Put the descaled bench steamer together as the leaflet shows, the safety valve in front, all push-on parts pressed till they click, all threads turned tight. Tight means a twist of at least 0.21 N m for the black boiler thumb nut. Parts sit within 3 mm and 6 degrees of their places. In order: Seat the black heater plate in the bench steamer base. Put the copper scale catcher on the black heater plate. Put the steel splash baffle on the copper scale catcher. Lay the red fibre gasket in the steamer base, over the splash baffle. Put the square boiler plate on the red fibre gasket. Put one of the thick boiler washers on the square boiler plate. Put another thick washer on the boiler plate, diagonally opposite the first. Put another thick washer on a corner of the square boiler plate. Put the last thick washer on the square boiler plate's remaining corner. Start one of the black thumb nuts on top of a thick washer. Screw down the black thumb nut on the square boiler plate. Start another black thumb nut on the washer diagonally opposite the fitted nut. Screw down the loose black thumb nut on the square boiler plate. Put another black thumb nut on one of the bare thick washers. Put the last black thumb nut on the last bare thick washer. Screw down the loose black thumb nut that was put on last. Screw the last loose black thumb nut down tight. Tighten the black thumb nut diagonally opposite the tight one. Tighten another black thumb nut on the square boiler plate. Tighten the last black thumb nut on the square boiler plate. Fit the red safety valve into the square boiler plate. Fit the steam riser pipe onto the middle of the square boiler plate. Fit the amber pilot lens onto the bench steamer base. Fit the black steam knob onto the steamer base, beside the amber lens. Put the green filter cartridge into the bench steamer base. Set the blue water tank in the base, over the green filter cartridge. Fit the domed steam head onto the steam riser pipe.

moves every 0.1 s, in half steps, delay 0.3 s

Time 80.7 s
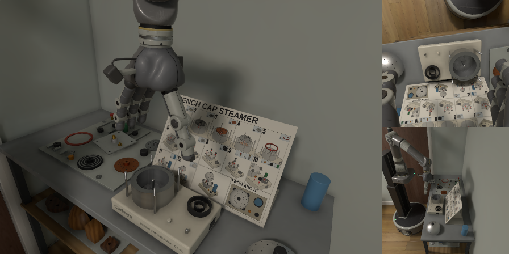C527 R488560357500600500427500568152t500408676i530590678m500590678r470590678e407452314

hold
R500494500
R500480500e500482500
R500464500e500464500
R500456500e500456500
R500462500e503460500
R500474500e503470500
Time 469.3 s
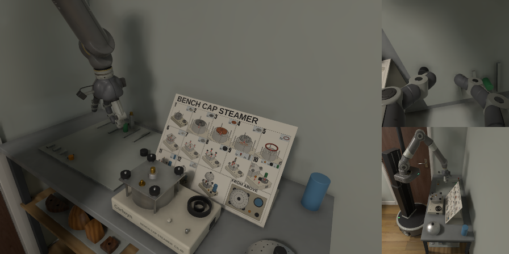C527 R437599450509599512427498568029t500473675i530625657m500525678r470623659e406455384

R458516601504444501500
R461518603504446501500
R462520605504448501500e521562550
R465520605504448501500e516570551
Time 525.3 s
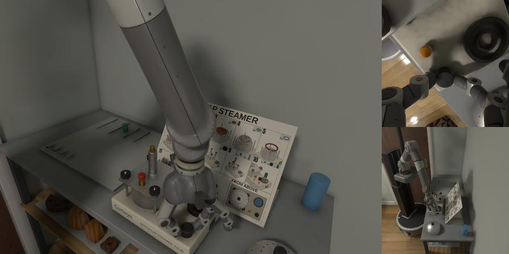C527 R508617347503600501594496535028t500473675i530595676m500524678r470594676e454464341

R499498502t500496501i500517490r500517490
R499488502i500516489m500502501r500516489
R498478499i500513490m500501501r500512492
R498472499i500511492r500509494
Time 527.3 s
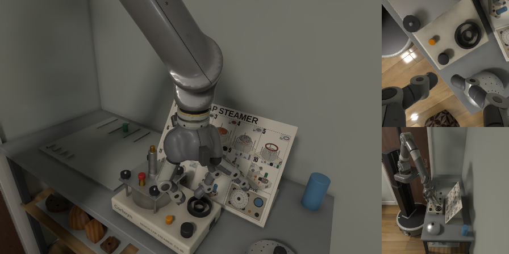C527 R508585347504600501594496535029t500472675i530624657m500525677r470623658e431446338

R418476582499506502500
R416496591500506503500
R420510592500506503500
R425516596502506501500
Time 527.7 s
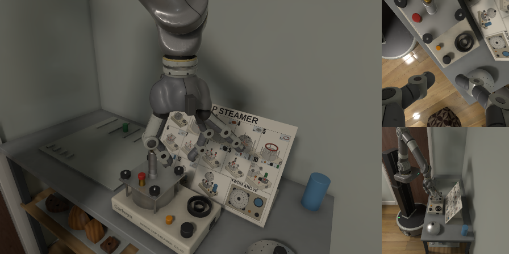C527 R496568357505600502594495532033t500470676i530624657m500527678r470625657e415439338

R428522599500506500500
R431524601500504500500
R435528602502504501500
R438530602502506501500
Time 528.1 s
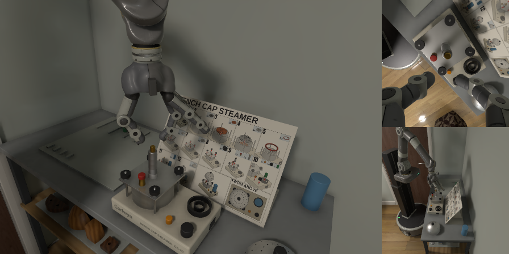C527 R479571378505600501596495527033t500470676i530624657m500527678r470625657e409438342

R442532603502506501500
R445534606503506500500
R448536606501504498500
R450536607501504498500
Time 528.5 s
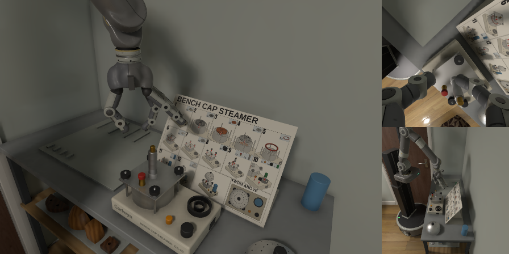C527 R465577401504600500597496523033t500470676i530624657m500527678r470625657e411441352

R451536608503506500500
R457536608503506500500
R459538608
R461540609501504498500
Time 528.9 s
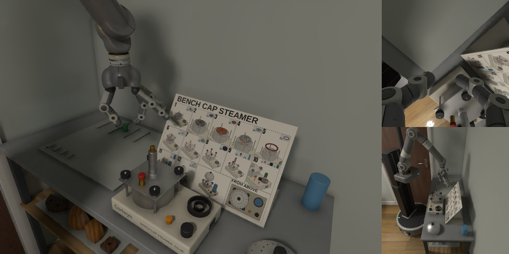C527 R454585425505600500598495519033t500470676i530624657m500527678r470625657e413447367

R463542610501506498500
R467542612503504500500
R471542610503504500500
R475544608503504500500
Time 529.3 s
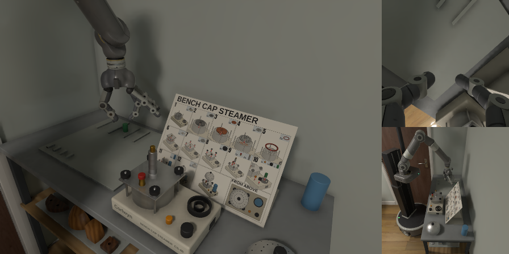C527 R445594449505600500599495515033t500470676i530624657m500527678r470625657e413458386

R479542601503504500500
R484540589503504500500
R490534573
R493530557501502498500
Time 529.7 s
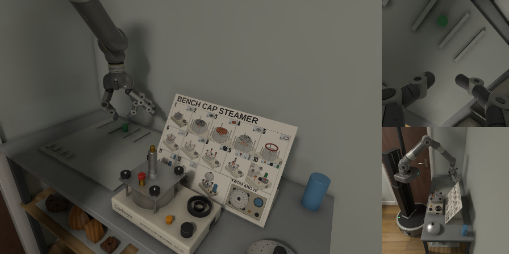C527 R438603473505600500599495512033t500470676i530624657m500527678r470625657e412474402

R496526541
R499522526
R501512511503500500500
hold
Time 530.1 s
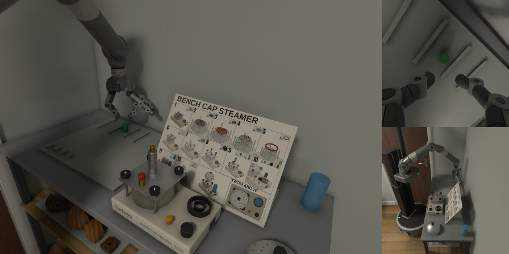C527 R436611488505600499599495509033t500470676i530624657m500527678r470625657e410487411

hold
hold
hold
R500510500
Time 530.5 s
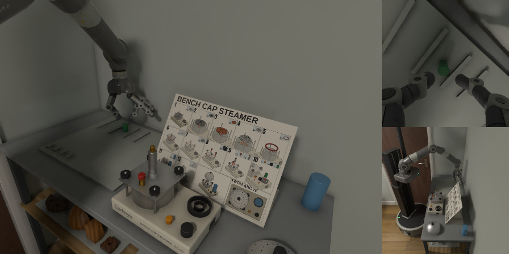C527 R436613491506600500599494509033t500470676i530624657m500527678r470625657e410489412

R500520500
R500524500
R500522500e506510502
R500520500e506510502
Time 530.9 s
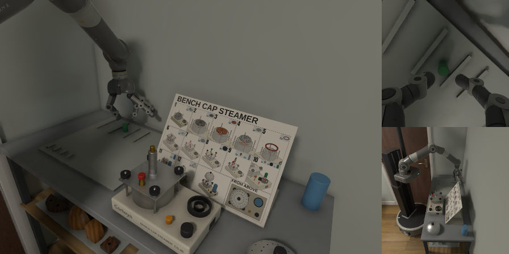C527 R436614491506600500599494509033t500470676i530624657m500527678r470625657e410489412

R500518500e505510504
R500518500
R500518500
R500514500
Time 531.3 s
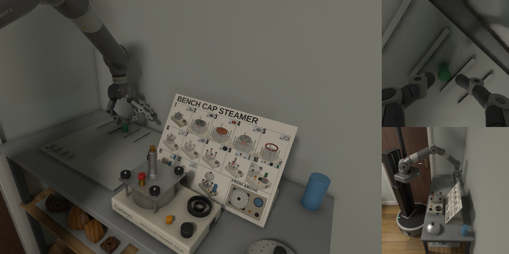C527 R436620491506600500599494509033t500470676i530624657m500527678r470625657e411493413

R500510500
hold
hold
hold
